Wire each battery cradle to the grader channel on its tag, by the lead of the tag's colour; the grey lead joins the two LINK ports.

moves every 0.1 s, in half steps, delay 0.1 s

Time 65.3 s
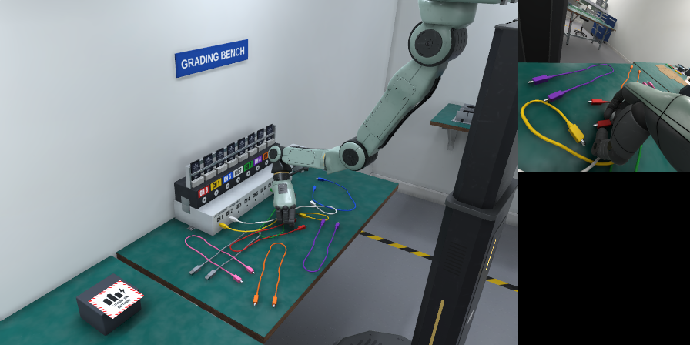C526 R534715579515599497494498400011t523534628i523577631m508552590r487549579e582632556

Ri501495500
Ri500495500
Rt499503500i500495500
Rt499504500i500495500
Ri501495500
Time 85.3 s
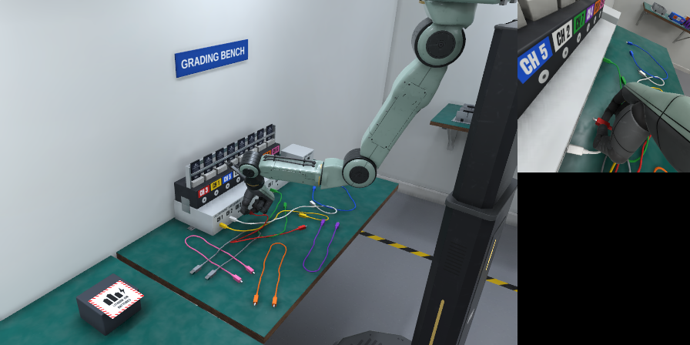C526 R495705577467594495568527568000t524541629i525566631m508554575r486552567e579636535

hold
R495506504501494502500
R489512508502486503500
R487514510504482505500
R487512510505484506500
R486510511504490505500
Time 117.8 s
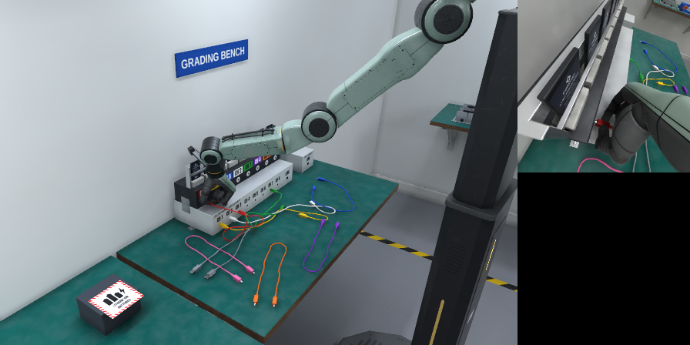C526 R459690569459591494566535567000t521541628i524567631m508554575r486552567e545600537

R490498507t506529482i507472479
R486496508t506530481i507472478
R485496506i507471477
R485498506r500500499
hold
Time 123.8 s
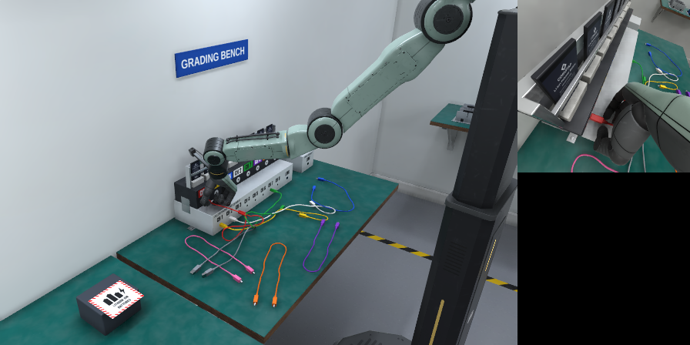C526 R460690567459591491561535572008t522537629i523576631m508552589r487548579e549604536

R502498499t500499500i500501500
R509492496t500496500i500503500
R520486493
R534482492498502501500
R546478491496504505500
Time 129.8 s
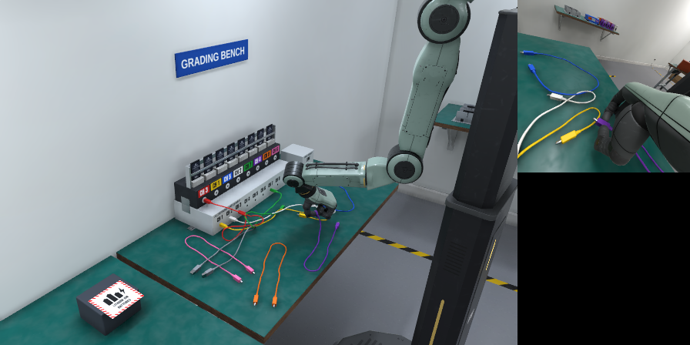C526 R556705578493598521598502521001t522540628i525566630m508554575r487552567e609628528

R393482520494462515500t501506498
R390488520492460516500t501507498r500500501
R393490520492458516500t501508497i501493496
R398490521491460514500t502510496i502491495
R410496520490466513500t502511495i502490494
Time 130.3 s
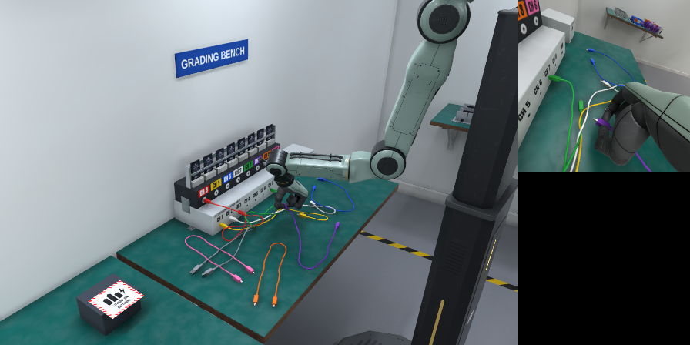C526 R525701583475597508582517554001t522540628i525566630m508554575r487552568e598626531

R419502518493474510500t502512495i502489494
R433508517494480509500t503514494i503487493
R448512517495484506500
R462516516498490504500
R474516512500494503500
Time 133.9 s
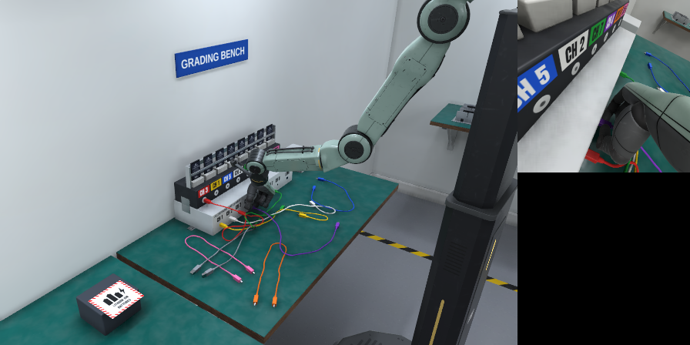C526 R496709594467594491557527578000t520543627i525566630m508554576r487551567e576619542

R499498496t502508497i502492496
R498498497t499500500i500499500
Rt499500500i500500499
Rt499499499i499500499
Ri500500499
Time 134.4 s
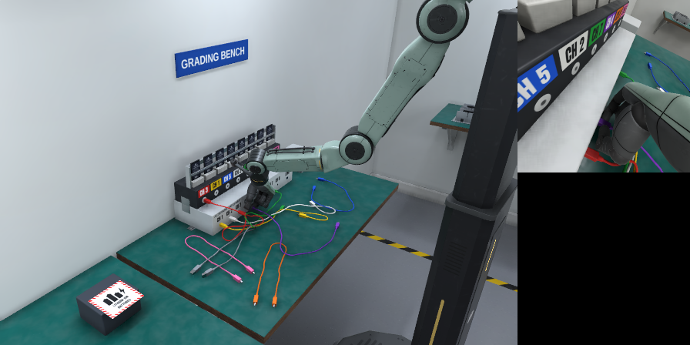C526 R496709593466594491556528578001t520541628i524568631m508554576r487551567e577619541

Rt500497499i500501499
Rt501493500i499507499m500499504r500499503
Rt502494501i499508500m500499507r500497507
Rt502498501m500500507r500498509
R502500499t501501501i500501500m499500507r500499507
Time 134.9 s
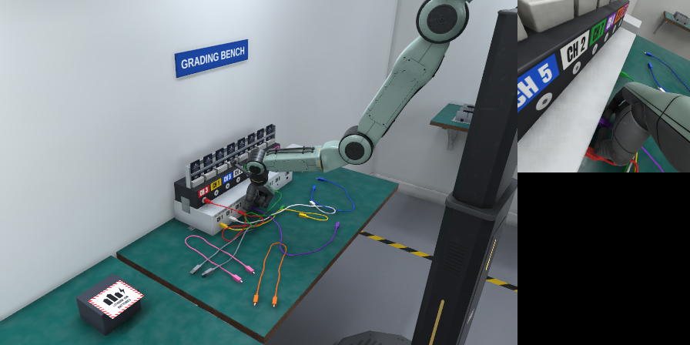C526 R496709593467594491556528578010t521535628i524575630m508553580r487550571e576619541

R510500493500506500500t500502501m499499506r500500505
R516500488500510500500t500501500
R518500487500510500500i500499500m500500502
R514500489500508500500i500498500m500500501r500500501
R508500494t500504500i500495500
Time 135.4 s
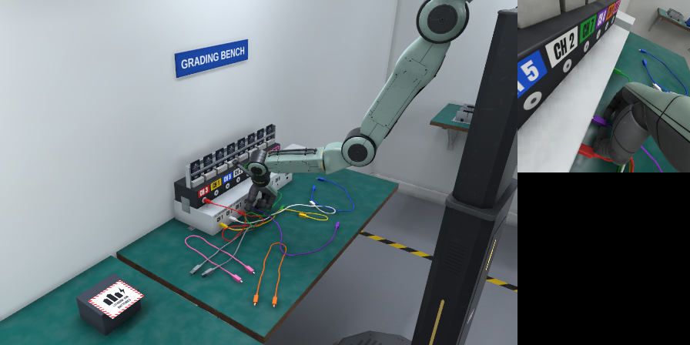C526 R499709591466594493561527575009t522536628i524576630m508552589r487549579e579620540

Rm500500501
Ri501495500
Ri501495500
Rt501502500i501495500
Rt500503500i500495500
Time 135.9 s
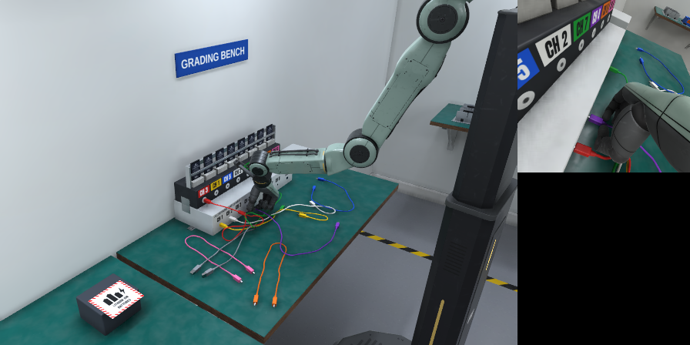C526 R500709590466594493562528574001t522540629i525570631m508552590r487548580e580621539

Rt500504500i499500500
Rt500504500i500501500
Rt501503498i501495497
Rt502510494i503487493m500500497r500500497
Rt502512493i503485492m500499496r500500496
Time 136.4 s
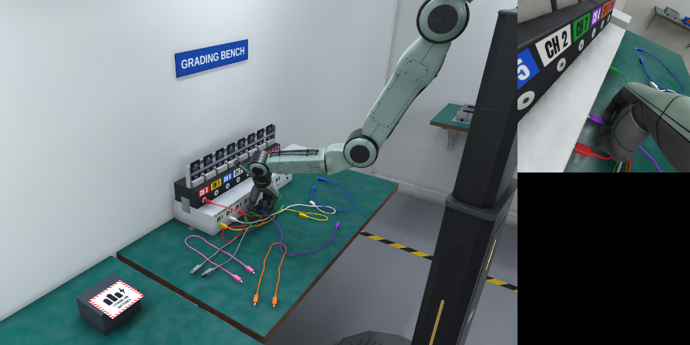C526 R500709590466594493562528574000t522544629i525568631m508552590r487548580e580621539

R498500501t502514492i503484491m500500496
R494500505i502485491m500500496r500500497
R489500506t502513493i503486492m500500496r500500497
R484498509t503516491i504484490m500500496r500500497
R481498512t503519489i504481487m500500496r500501497
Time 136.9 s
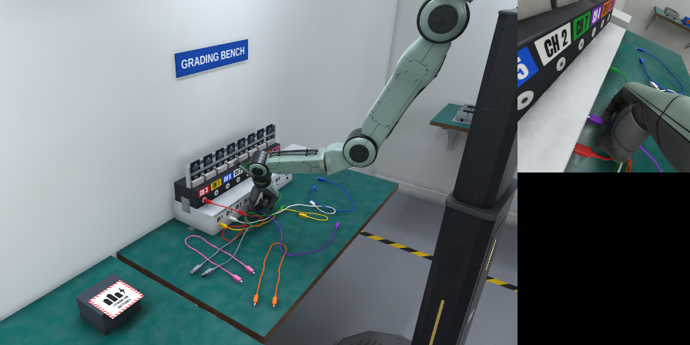C526 R500709590466594493562527574000t522543629i525567631m508552583r487549574e579620540

R480496513t504522487i505478485m500500496r500501497
R478494511t505524484i506476482m500500496r500501497
Rt505527482i506474480m500501497r500501497
R477494510t506528481i507473479
R476496508m500502499r500501498
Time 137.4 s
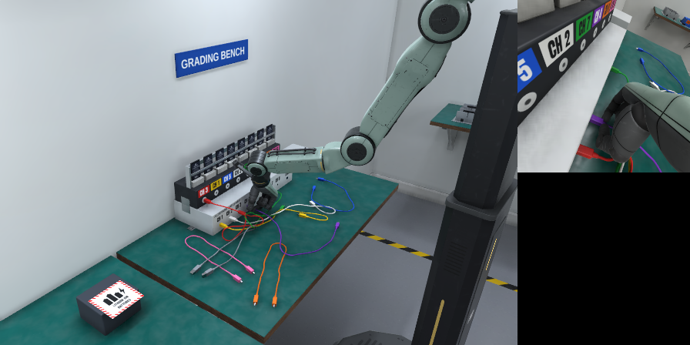C526 R499710591467594493562527573000t521544629i524567631m508553577r487550569e577620540

Rr500501499
hold
R477496510
R478496511
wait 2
R482496506
R484494502
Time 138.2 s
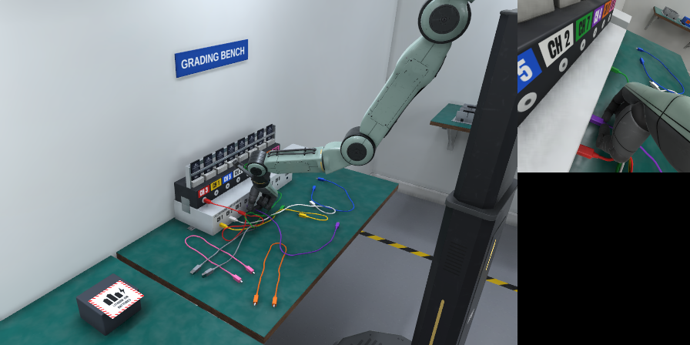C526 R499709591467594493562527573000t521544629i524567631m508554576r487551567e577620541

R481494504
R475494506
R473494510
R471494512
R472494513
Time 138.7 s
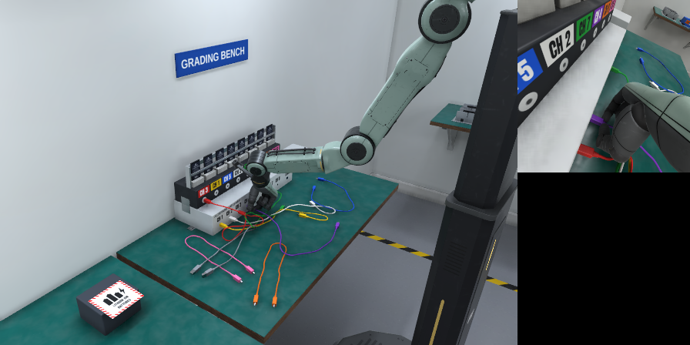C526 R499709591467594493563527573000t521544629i524567632m508554576r487551567e577619541

R474494515
R475496516
R478498517
R476498515
R475500513
R474498512
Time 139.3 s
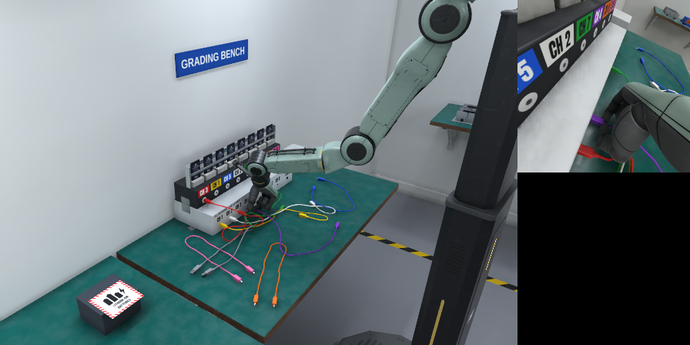C526 R499709591467594493562527573000t520544629i524567632m508554576r487551567e577619541

R474496512
hold
hold
R485496504
R496496498t505521486i505478484
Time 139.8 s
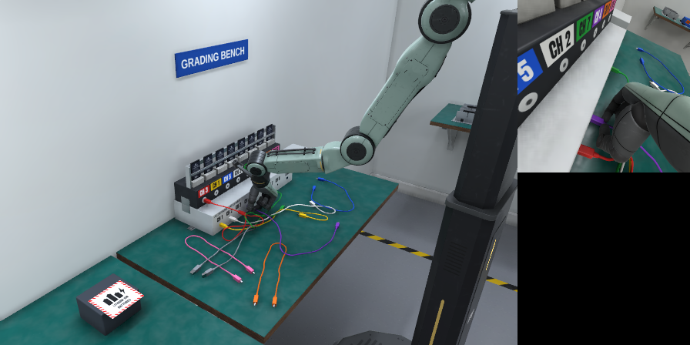C526 R499709591467594493563527573000t520544629i524567632m508554576r487551567e577619541

R498498497t501508496i502492496
R498498497t499500500i500501500
Rt499499500
Rt499498500
Ri500501500
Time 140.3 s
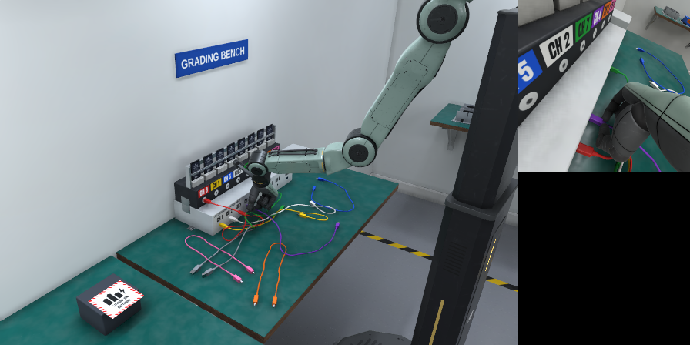C526 R499709590466594494562528574000t521544629i524568632m508554576r487551567e579620540

Rt500496500i500503500
Rt501494500i499507499m500499504r500499503
Ri499508499m500498508r500498507
Rt501498500i499504499m500498509r500497508
R503498500i500500499m500500507r500499507
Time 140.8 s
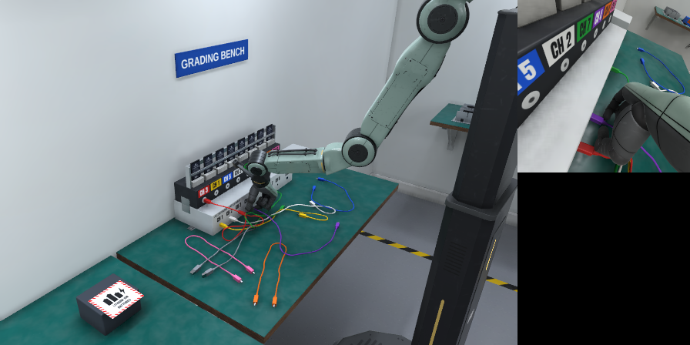C526 R498709590466594493562528574007t521538629i524576631m508553580r487550571e578620540

R512490496t501497500i500502500m500500505r500500505
R526480491500504500500t501494500i500504500r500500503
R546464488505516496500m500500502r500500502
R563452491512530493500
R572452499517544490500m500500501
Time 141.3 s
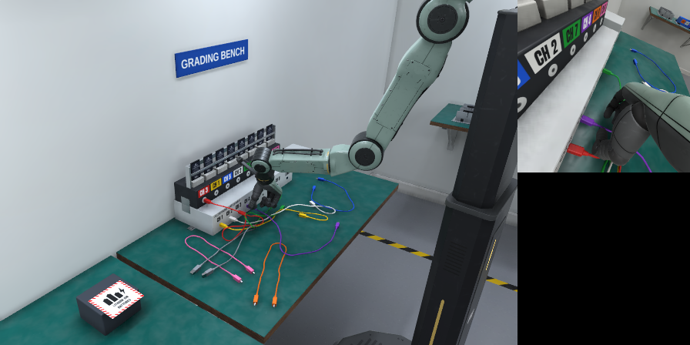C526 R504704589467594497566526571014t522533629i523580631m508552588r487548579e585623537

R573458511518554484500
R569472519517554482500
R560488520514548482500
R545516517511538484500
R528536511508530487500
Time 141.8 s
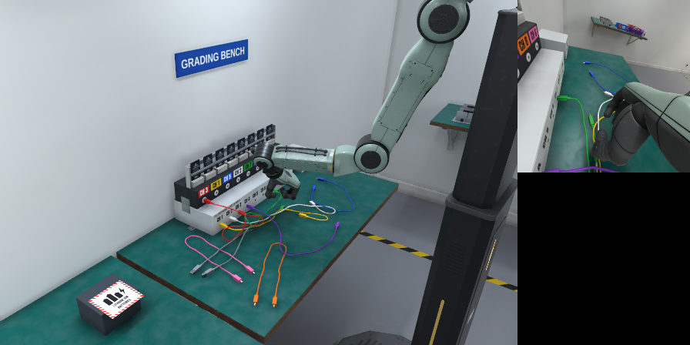C526 R524695593484596523593507537015t523532629i523581631m508552589r487549580e586623536

R515536504504520489500
R503526500501512494500
R500514500
R501504502500502500500
hold
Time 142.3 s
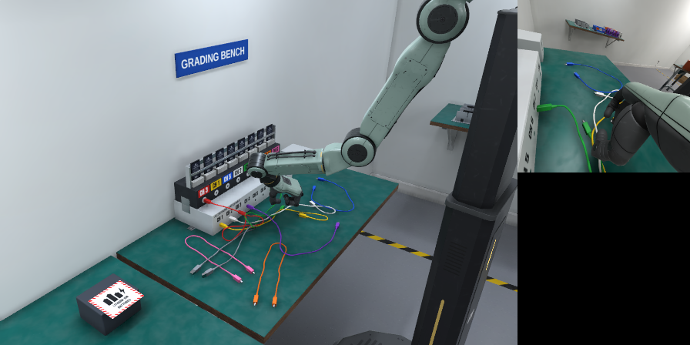C526 R528702594495596529598499520015t523532629i523581631m508552589r487549580e578620539

hold
R497514512500496500500
R495530526500494497500
R494538532500492497500
R494540529500492500500
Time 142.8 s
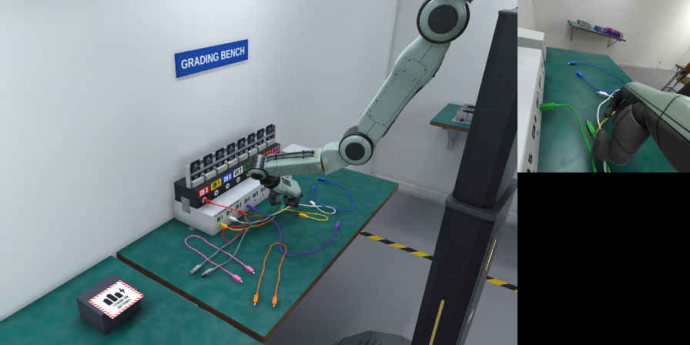C526 R528706597495596529597498522015t523532629i523581631m508552589r487549580e575619541

R498536517
R499530506
R501520502
R500514500t500502500i500498500
Rt500505500i500496501
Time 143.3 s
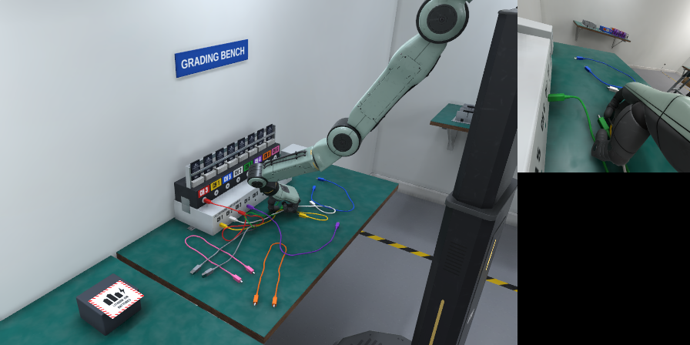C526 R527714602495596529597497526015t523532629i524580630m508552589r487549580e568614545

Ri500501501
R500510500t500499500i499500500
Rt500502499i500496499m500500499r500500499
Rt500507497i501491497m500500496r500500496
Rt501512495i502486495
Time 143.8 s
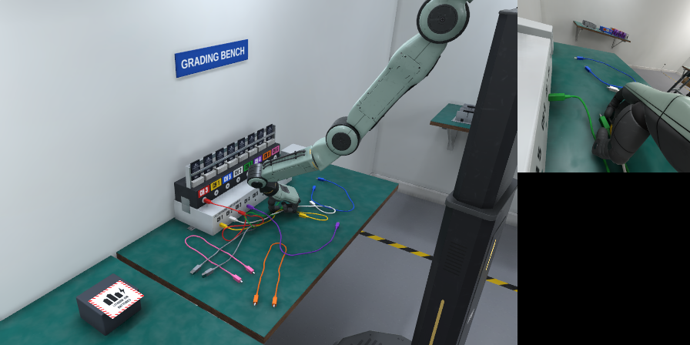C526 R527715602495595529597497526013t522534628i523581629m508552589r487549579e567614546

Rt501512495m500500496r500500496
Rt501509497m500500496r500500497
Ri502488496m500500496r500500497
Rt500505499m500500496r500501497
Ri502488496m500500496r500501497
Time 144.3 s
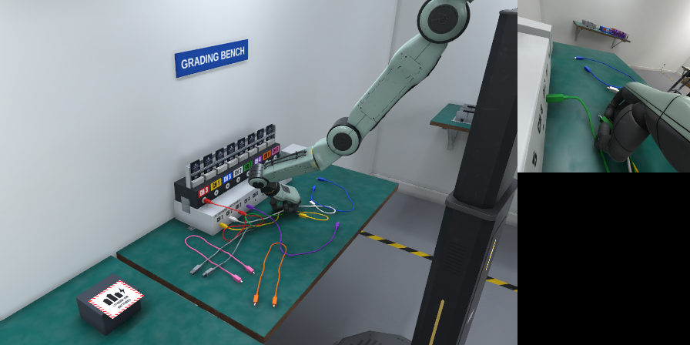C526 R528715602495596529597497526001t524545625i524577628m508552582r487549573e567614546

Rt500505498i502487496m500500496r500501497
R492506499t500506498i502486496m500501497r500501497
R492498499m500501498
R493488500t500507497i502485495r500501498
R512474513500502500500t501509496i502487495m500501499
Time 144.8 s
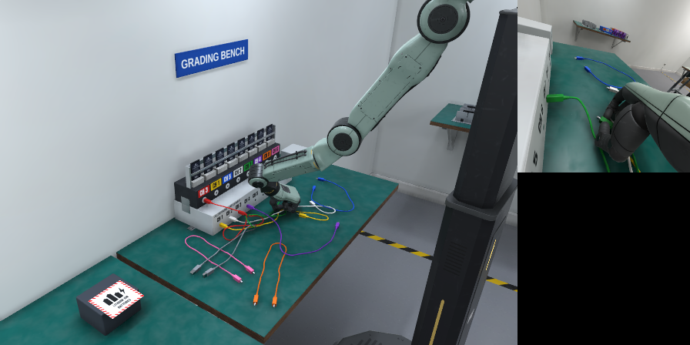C526 R528714602495596529597498526000t523545626i524572629m508553577r487550569e568614546

R533468531500506500500t501508497i502489496r500501499
R549474549500510503500i502491496
R554488559500512503500t500510496i502489495
R547506560501512502500t501512495i502487494
R531520552501510502500t501512494i502487493
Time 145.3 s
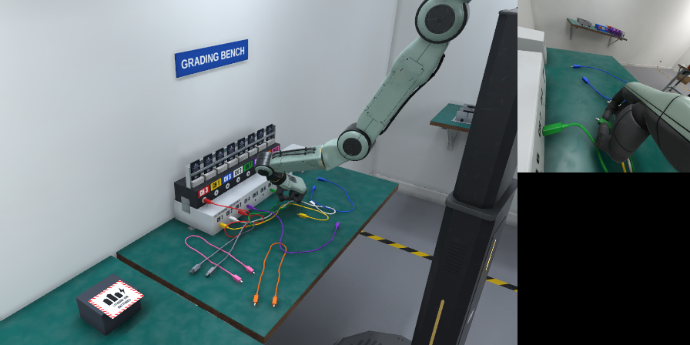C526 R536708611495596528598499519000t523544627i524571630m508554576r487552567e577618547

R517524540t501513494i503486493
R511522529502502499500
R509516518
R504510512
hold
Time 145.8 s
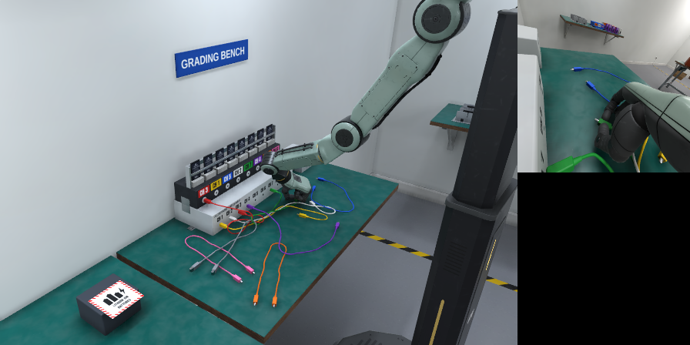C526 R542714622496596529599499514000t523544628i526570631m508554576r487552567e573615555

R501506502
hold
hold
hold
Rt501507497i500493496
Rt500500499i500499500
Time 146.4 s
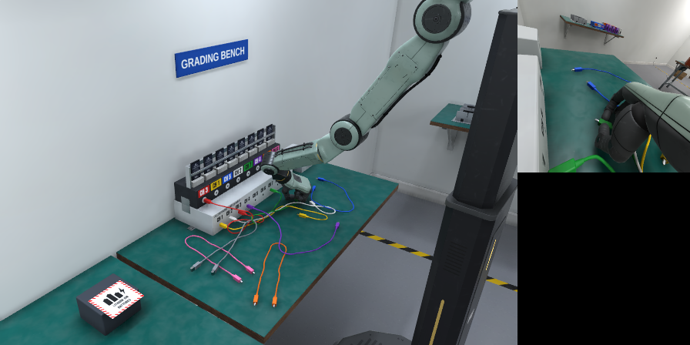C526 R542714622496595530599499514000t522544628i526570631m508554576r487552567e573614556

Rt500499500i500501500
hold
Rt500499500i500501500
Rt500499500i500501500
Rt500495500i500506500m500500501r500500501
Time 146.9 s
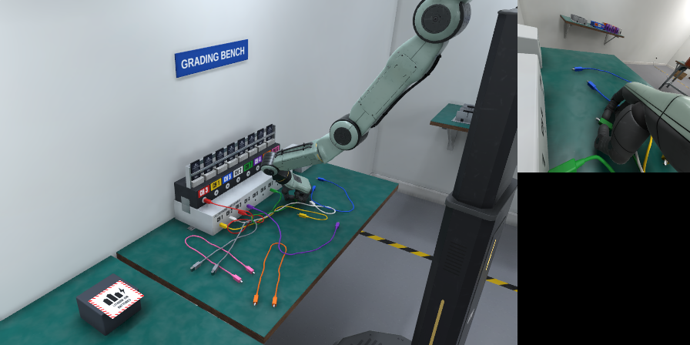C526 R542715622496595529599499514002t522541628i525571631m508554576r487552567e573614556

Rt500493501i499508500m500499506r500498506
Rt500493501i498507500m500500507r500497508
Rt500494501m500500507r500497508
R500496500t500494501i498504500m500500506r500499506
R498486501i498503500m500499506r500500504
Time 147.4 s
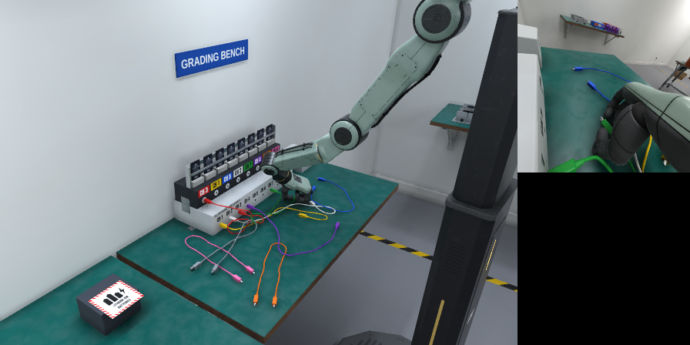C526 R542715622496596529599499514014t522533628i524580630m508554584r487548576e573614556

R502468503t500501500i500499499
R512450506500502500500t500508498i501492498m500499500r500500499
R528440514500504500500t500502500i500497500m500500501r500500501
R551434529500506500500t500503499i500498499m500500501r499500500
R567440537500508497500t500498501i500502501r500500501
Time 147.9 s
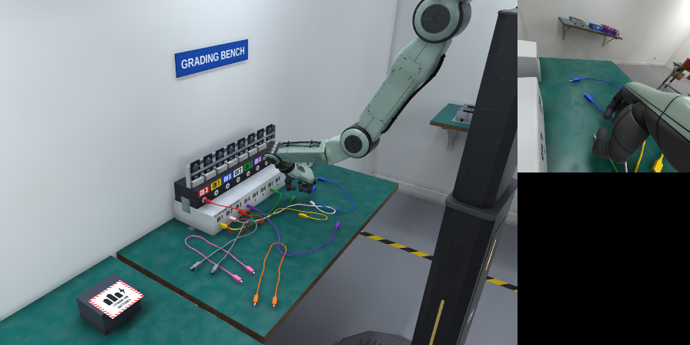C526 R546702625497596529599500512010t522535628i523577630m508552589r487548579e581619551

R573456541500510497500
R565480537500508497500
R550510527500506497500
R533530518503504498500
R516536508503504498500
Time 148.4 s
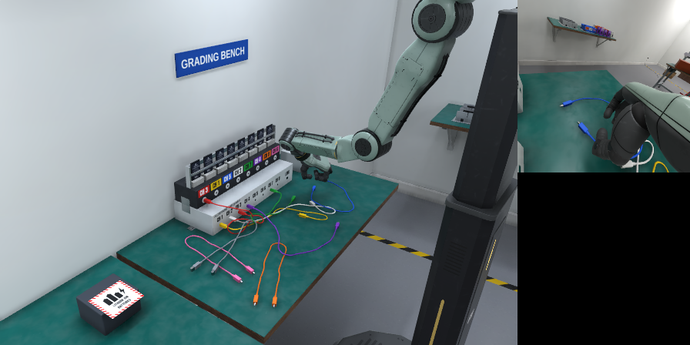C526 R563697634500596529600499506012t522534629i524578630m508553589r487548579e590622551

R505528504
R501512502500500500500
hold
hold
hold
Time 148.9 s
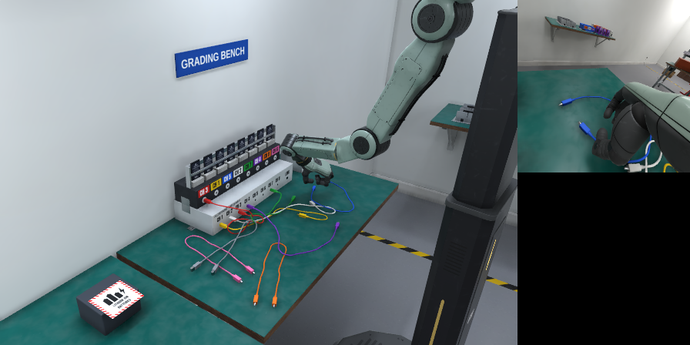C526 R564702635501596529600498505012t522534629i524578630m508553589r487548579e589621553

R499514516497498500500i500501500
R498530531493496500500
R499538536490494500500
R498540534492494499500
R498536521496496501500
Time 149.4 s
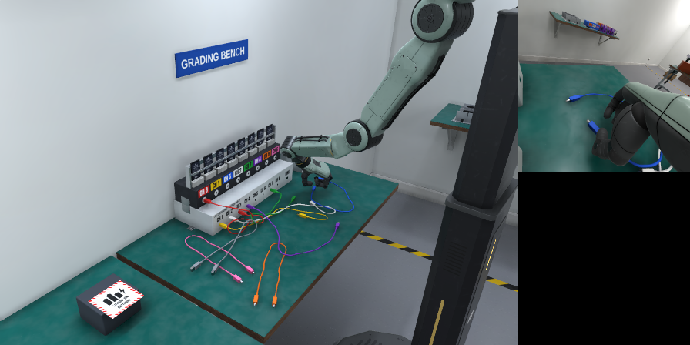C526 R564709641500597524600498508013t522534629i524579630m508553589r487548579e585617560

R499532508498498501500
R501524502
R501514502t500501500i500499500
R500510500t500504500i500496500
Ri500495500
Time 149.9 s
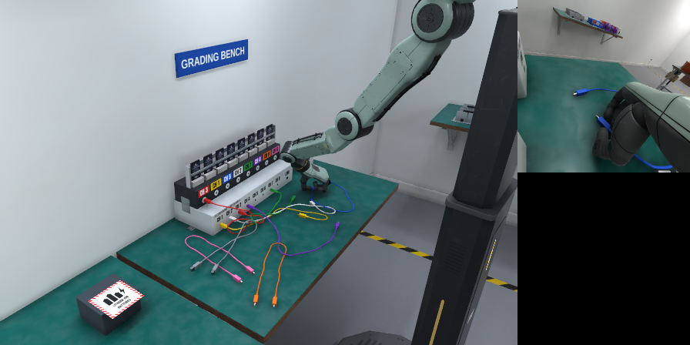C526 R564715643499597523600498509012t522535627i524579630m508553589r487548579e579612569

hold
R504508499i500496500
R506508498499500498500i501496500
R506508498t501503501i501496500
Ri501496500
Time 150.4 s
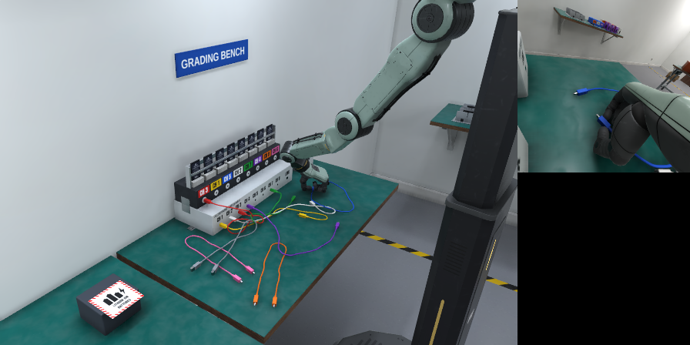C526 R563715643499597523600499510007t522537627i524572630m508553589r487548579e579611569

Rt501504501i500496500
Ri500496500
Ri500501500
Rt501503499i500497498m500500499r500500499
Rt501509497i501492496m500500496r500500497
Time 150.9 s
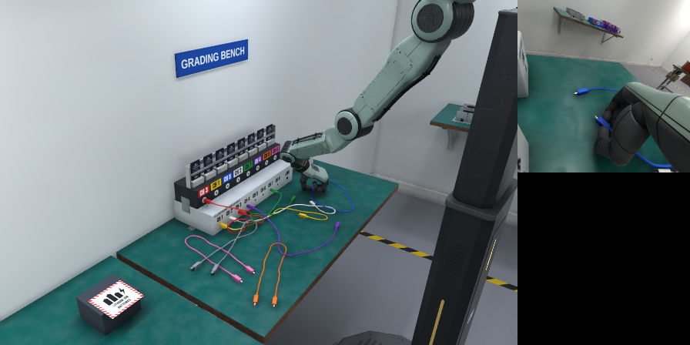C526 R563715643499597523600499510004t522538628i525569630m508553589r487548579e579611569

Rt502513495i503487493r500500496
Rm500500496r500500496
Rt502514496i501489495m500500496r500500497
Rm500500496r500500497
Ri501488494m500500496r500501497
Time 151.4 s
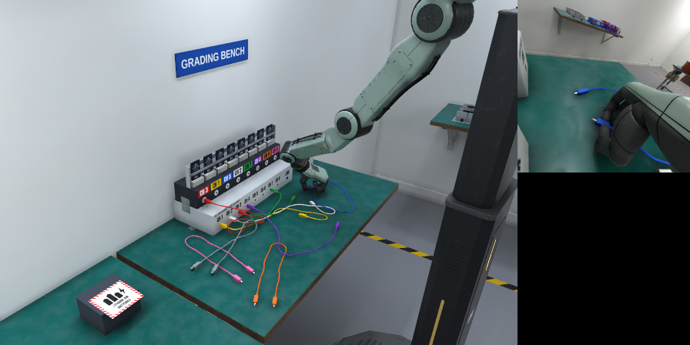C526 R563715643499597523600499510001t521540627i525566630m508553583r487548574e579611569

Rt503514495m500500496r500501497
Rm500500497r500501497
R506500498m500501497r500501497
R506490498
R498472494500498500500m500501498r500501498
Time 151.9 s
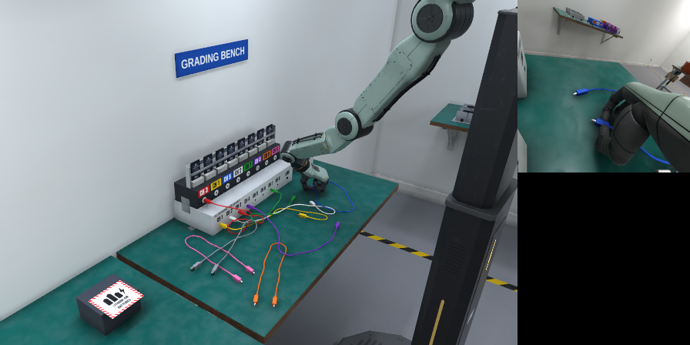C526 R564715643500597522600498509000t522541627i527566631m508553577r487550569e579612569

R488458487500496503500t502510496i499491494r500501498
R469456468498490504500t502507497i499493495r500502499
R447462449496484505500t503509496i501491494
R432470436494478509500t503511495i502489493
R423480427492472513500t503513495i502488493
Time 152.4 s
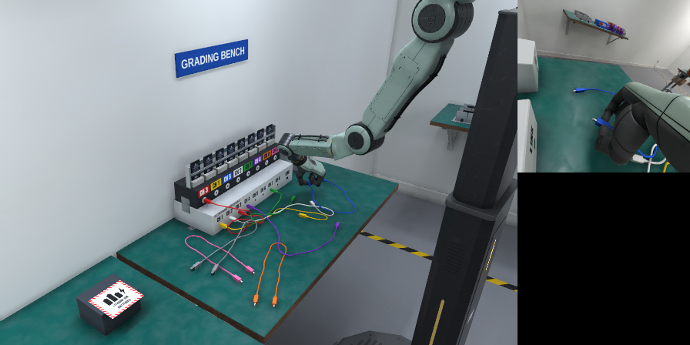C526 R555704635494598520598502519001t522541628i525567631m508554576r487552567e585619557

R420488423492468513500t503513494i502487492
R419490421491464514500r500499500
R418490424491464514500
R419490425491464514500
R424492432490466513500
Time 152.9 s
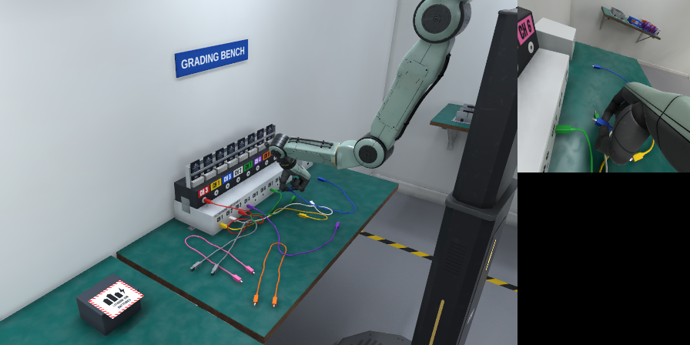C526 R533701613477597508587516547001t521541628i525567631m508554576r487552567e590623544

R430496440491472512500
R437504452494478509500
R443510467495482506500
R453514480496486505500
R466518495498492504500
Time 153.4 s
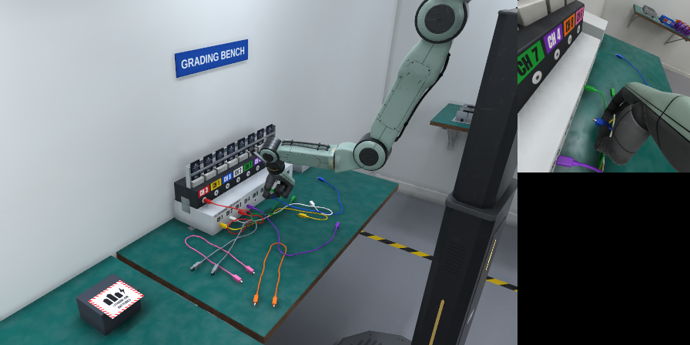C526 R515702600469595497572525564001t521541628i525567631m508554576r487551567e588623540

R481516502497496502500
R494506502498498501500
R498500501t503512495i502489493
Rt502508497i501493496
Rt502505498i501495497
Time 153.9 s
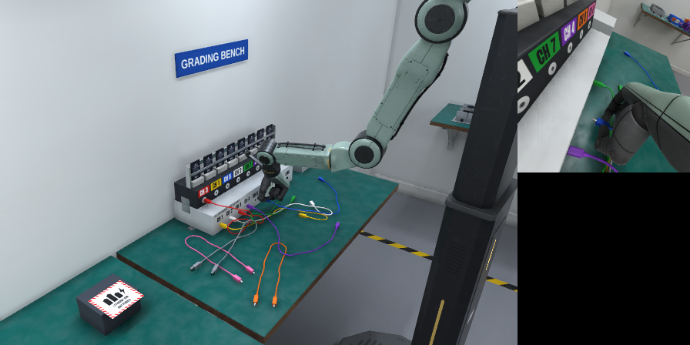C526 R511704600468595495570527566001t522541628i525567631m508554576r487551567e585622541

R498502501501496502500
R492510503504490505500
R488516507505486506500
R489516508506486508500
R489514508505488506500t502507497i501493496
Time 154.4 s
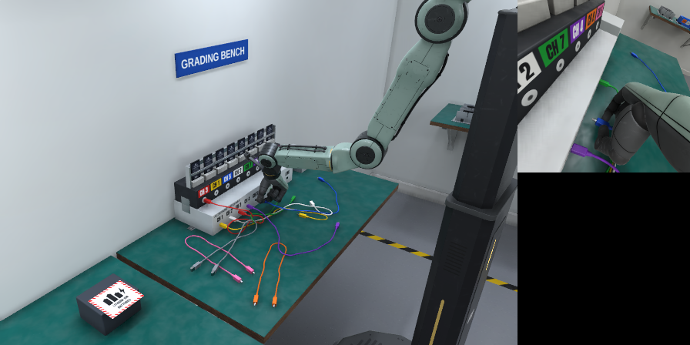C526 R509707601465594495563528572001t522540628i525567631m508554576r487551567e586623541

R486510508t502508496i502492495
R486504508501498502500t502505498i501495497
R489502508
R492500506
R494498505
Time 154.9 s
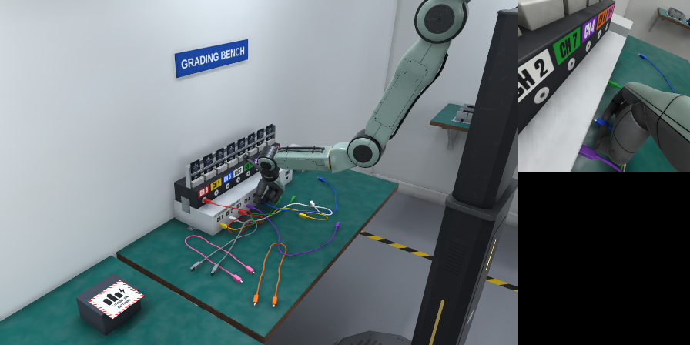C526 R505709603463593495560528575001t522540628i525567630m508554576r487551567e584622542

R495500504t501506498i501494497
Rt502507497i502492496
Rt502509496i502491495
Rt502510496i502490494
Rt502512495i502488493
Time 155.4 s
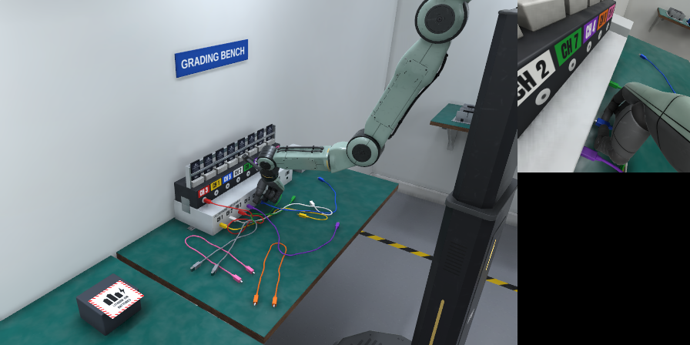C526 R505709603463593495560528575001t522541628i525567630m508554576r487551567e583622542

R494498502t503519490i503482488m500500501r500500501
R491498504t504527484i505475481
R485496506i505474480
R482496506t505528483i506472479
R484496505m500500499r500500499
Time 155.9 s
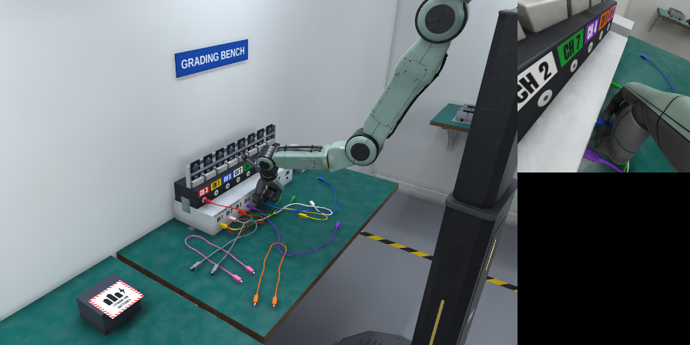C526 R504709604464593495560528575000t521542628i525567631m508554577r487552568e582621543

R486498505
hold
hold
R494498499
R498498497t504522487i505478485
